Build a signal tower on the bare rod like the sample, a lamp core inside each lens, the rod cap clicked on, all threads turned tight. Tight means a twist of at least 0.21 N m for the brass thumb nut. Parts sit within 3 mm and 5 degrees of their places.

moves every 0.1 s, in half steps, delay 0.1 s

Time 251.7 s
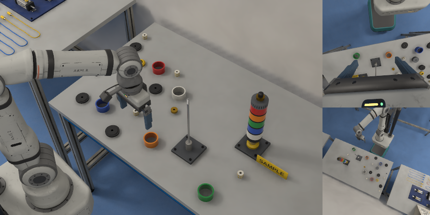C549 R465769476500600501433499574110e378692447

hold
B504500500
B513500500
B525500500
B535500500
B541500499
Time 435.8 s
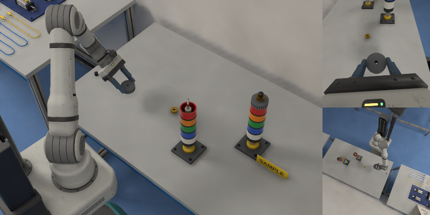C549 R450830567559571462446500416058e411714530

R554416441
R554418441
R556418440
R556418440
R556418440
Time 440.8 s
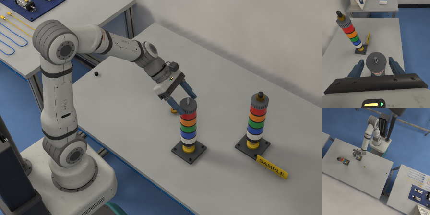C549 R506793507560571462446500416073e417693479

R451504543504500507473
R454530559509500514500
R461558574514500523500
R474578578517500528500
R485588572518500530500
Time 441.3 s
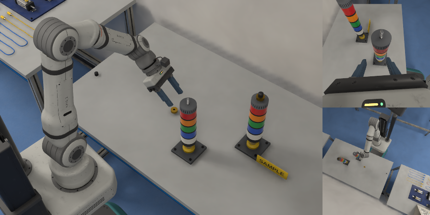C549 R495802523549582469446500416049e420695486

R496594566518500530500
R502596565520500529500
R504596564520500529500
R503594562520500529500
R502594565521500531500
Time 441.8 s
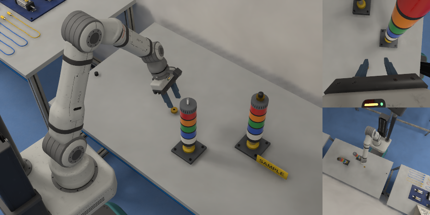C549 R495827540525595483446499416046e436703502

R498590566521500531500
R496578560519500527500
R496566552516500522500
R496548539512500517500
R496532527510500511500
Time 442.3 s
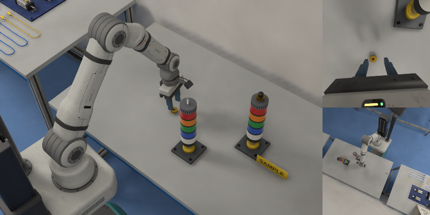C549 R494846554503600497446499416046e450715513

R496516514506500506500
R498506507
hold
hold
R500500500
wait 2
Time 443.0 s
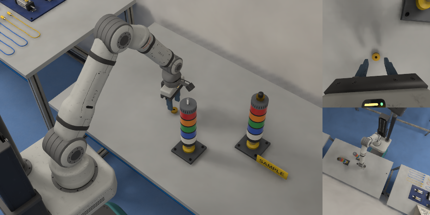C549 R493848556500600500446500416046e451717515

R500516500
R500530500
R500542500
R500540500
R500532500
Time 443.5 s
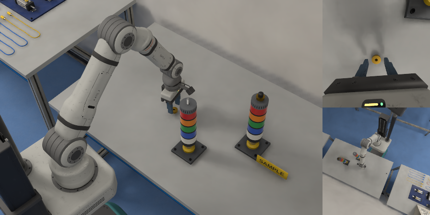C549 R493856556500600499446500416046e454721518

R500518500
hold
hold
R500498500501500502471
hold
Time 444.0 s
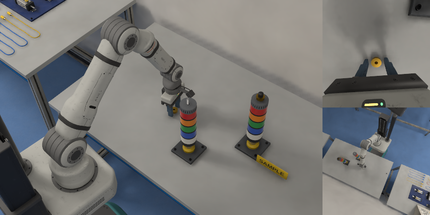C549 R493858556500600500446500416045e455723519

hold
R500500500
hold
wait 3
R500486500
R501470497
